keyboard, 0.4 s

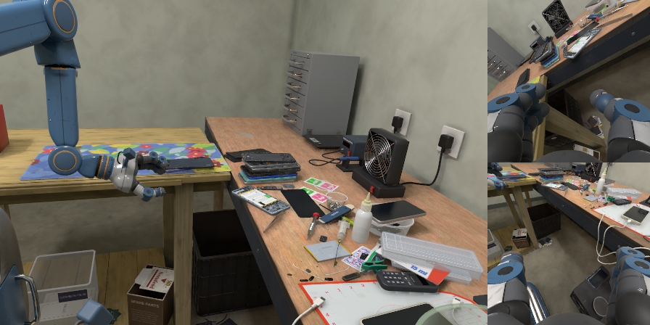R -87 350 277, 41 42 81, 90 -3 -44, 115, tips 0 -72 116, 15 70 117, -15 70 117. L -198 368 819, 91 29 31, 13 49 -86, 55, tips 0 40 116, 15 -38 117, -15 -38 117. Camera 417, 2 35 94, 100 -7 0

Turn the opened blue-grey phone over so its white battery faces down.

L> d49 f8 w1 i13 e2 j2 x27 thumb 0 -9 -1 index 0 7 -1 middle 0 7 -1
